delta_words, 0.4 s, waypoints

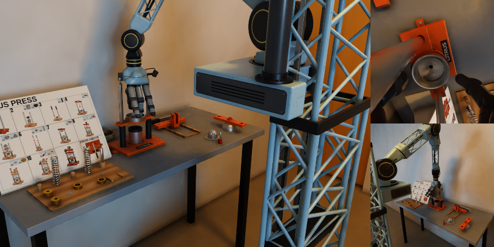R -198 461 1460, 0 100 -1, 42 -1 -91, 87, tips 0 -57 176, 30 125 157, 0 53 178, -30 123 159. Base. Camera 629, 0 34 94, 100 -1 0

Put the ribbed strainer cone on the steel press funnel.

R right 1 up 88 tipaway 0 close 24t500512500i500499500m500489500r500502498 B500500500
